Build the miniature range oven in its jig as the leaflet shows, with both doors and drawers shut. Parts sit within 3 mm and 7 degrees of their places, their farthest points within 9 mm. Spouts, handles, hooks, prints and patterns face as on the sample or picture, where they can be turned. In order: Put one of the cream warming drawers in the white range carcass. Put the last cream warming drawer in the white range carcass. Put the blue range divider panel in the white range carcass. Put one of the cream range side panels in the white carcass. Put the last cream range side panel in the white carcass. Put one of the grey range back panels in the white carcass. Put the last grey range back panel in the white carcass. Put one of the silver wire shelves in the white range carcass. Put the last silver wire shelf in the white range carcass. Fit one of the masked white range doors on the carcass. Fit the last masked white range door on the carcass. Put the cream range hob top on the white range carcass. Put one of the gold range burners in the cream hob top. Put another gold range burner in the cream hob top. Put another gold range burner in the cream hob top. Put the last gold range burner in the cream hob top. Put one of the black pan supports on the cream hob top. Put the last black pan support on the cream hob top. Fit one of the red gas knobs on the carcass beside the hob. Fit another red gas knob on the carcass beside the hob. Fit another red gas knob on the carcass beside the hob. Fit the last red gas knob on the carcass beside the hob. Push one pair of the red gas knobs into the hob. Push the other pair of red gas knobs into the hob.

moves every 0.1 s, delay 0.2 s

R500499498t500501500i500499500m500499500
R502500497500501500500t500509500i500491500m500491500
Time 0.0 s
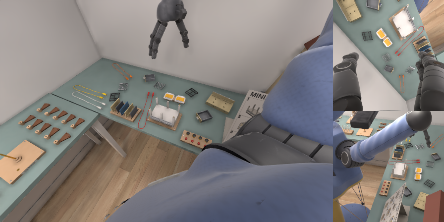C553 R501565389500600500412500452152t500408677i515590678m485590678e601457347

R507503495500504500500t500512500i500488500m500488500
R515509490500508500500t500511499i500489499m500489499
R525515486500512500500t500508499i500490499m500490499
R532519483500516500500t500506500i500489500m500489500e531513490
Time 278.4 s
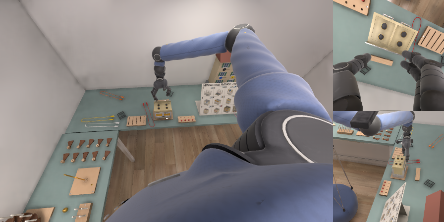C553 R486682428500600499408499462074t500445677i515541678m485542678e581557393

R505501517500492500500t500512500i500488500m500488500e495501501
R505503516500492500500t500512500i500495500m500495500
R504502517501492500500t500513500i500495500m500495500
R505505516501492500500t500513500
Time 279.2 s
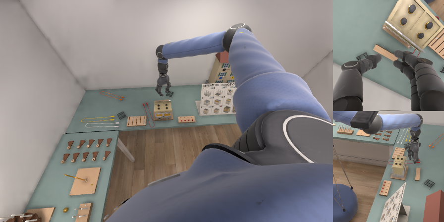C553 R491687444499600499420499440032t500469677i515523678m485524678e577558394

R504506516501492499500m500499499
R504506516501493500500t500502500i500502500m500501500
R505506515501493500500i500501500m500500501
R505507514501492500500t500500501i500502501m500502501
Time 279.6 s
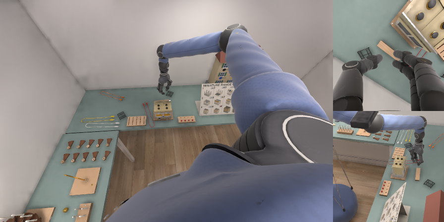C553 R493690452500600499428499431024t500475676i515521677m485521677e573559395

R505508514500493500500
R504508515500493500500
R504509515501493500500
R504509514501493500500
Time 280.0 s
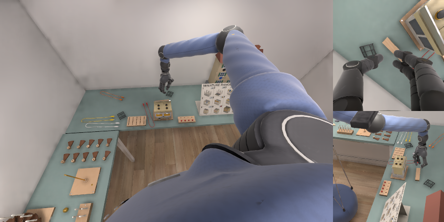C553 R495694459500600499436499423026t500475677i515524678m485523678e569561395

R504509513501493500500
R503510513501494500500
R503511512500494500500
R504512511500494500500
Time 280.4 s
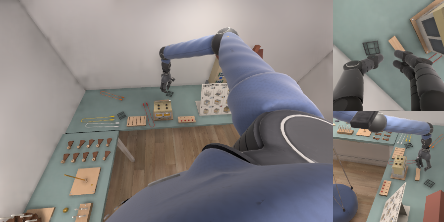C553 R497699466500600499445499417026t500475677i515524678m485523678e564564396

R503513510501495500500e483510501
R503514509501495500500
R503513509501495499500
R502514507501496499500
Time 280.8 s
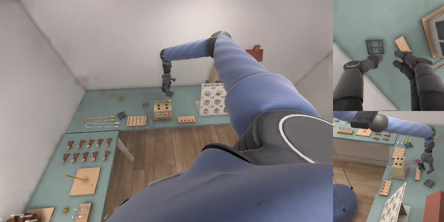C553 R498705471500600499452499412026t500475677i515524678m485523678e559566396

R501516506501497500500
R502517505500497500500
R502516504500497500500
R501514503501498500500
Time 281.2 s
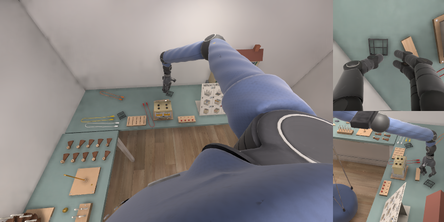C553 R500713475500600499457499410026t500475677i515524678m485523678e553572396

R502512501501499500500
R500508500
R500504500
R500502499
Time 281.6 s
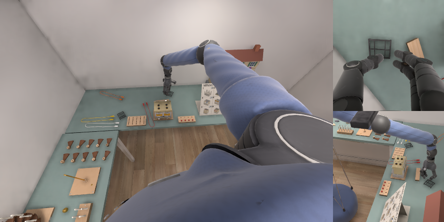C553 R500719477500600499460499408026t500475677i515524678m485523678e549576395

hold
hold
hold
R500498498
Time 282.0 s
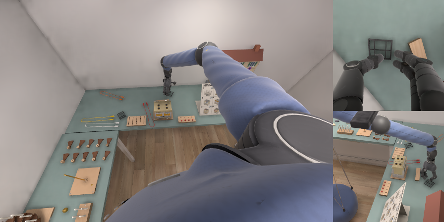C553 R500721478500600500460500408026t500475677i515524678m485523678e549577395

hold
R500498498500499500500
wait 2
R500502498
R500506498
